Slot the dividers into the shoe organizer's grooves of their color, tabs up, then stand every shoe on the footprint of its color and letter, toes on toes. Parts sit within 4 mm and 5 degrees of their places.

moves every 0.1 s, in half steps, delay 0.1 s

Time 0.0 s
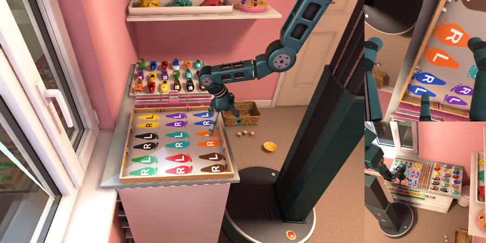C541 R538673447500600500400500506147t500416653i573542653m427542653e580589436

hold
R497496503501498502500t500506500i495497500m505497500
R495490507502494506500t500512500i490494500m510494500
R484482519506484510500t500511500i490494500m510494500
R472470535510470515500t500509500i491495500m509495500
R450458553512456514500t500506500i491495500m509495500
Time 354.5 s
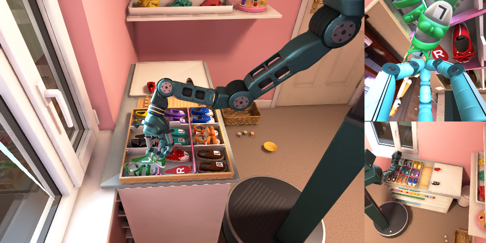C541 R479665390521594472579500562000t500490651i506504651m494504650e547620423

Ri474479475m525479476 B512501581
Ri475479475m525479476 B512501577
Ri475479475m525479476 B511501573
Ri475479475m525479476 B511501567
Ri475479476m525479476 B510501560
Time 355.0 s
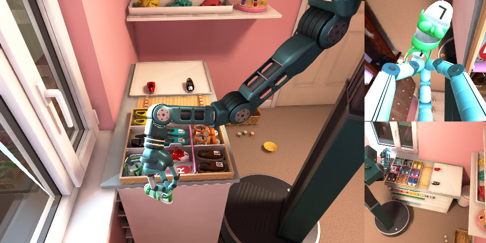C541 R485665354528594479558500581000t500490651i506504651m494504650e541620404

Ri475478476m524479477 B509501552
R498500501i475478476m524479477 B507501545
Ri475478476m524479477 B505500537
R500498503i475478476m524479477 B504500528
Ri475478476m524479477 B503500518
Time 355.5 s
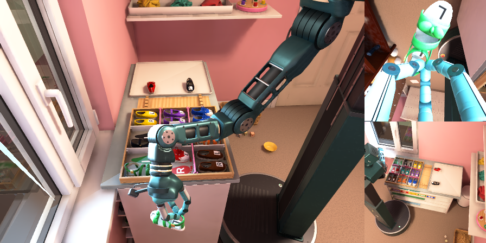C541 R493665335531594484544500590000t500490651i506504651m494504650e540620392

Ri475478476m524479477 B502500509
R498500501i475478476m524479477
Ri476478476m524479477
Ri476478476m524479477
Ri476478476m524479477
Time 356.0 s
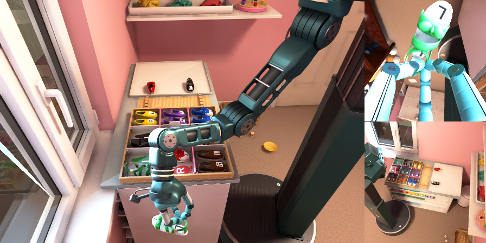C541 R495665332531594485542501591000t500490651i506504651m494504650e540620390

Rt500530477i476478476m524479477
Ri476478476m523479477
Ri476478476m523479477
Ri476478476m523479477
Ri476478476m523479477
Ri476478477m523479478
R498498501498498501500i476478477m523479478
R491494502497492503500i476478477m523479478
R483492504495482507500i476478477m523479478
R468486509492466515500i477478477m523479478
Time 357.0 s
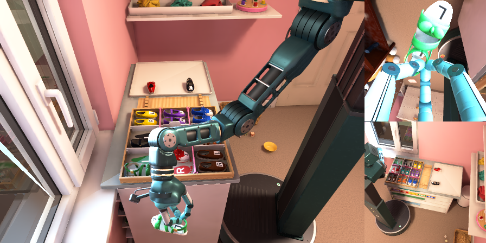C541 R494665332531594485540502592000t500490651i506504651m494504650e540620390

R458486515490450522500i477478477m523479478
R443484520488438529500i477478477m523479478
R437484525490428535500i477478477m522479478
R432484529494426542500t500531477i477478477m522479478
R435486532501424547500i477477477m522479478
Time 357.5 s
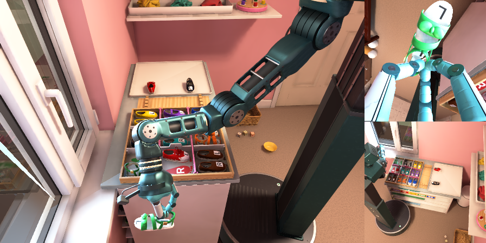C541 R482661336517598488493513599000t500490651i506504651m494504650e530609390

R437488538507426549500i477477477m522479478
R440486541515428548500i477477477m522478478
R443488544522430547500i477477477m522478478
R445490547529430543500i477477478m522478479
R449490551537432540500i477477478m522478479
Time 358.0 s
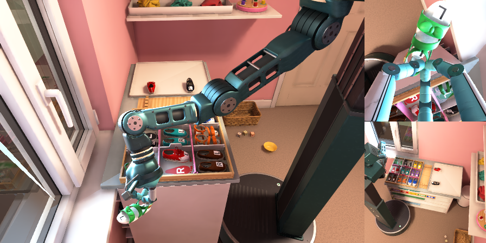C541 R465658347481598496433490573000t500490651i506504651m494504650e524599390

R453490556544432533500i477477478m522478479
R460492558547434528500i477477477m522478479
R466492558549438521500i477477477m522478479
R473496557549444514500i477477478m522478479
R477494556545446506500i478477478m521478479
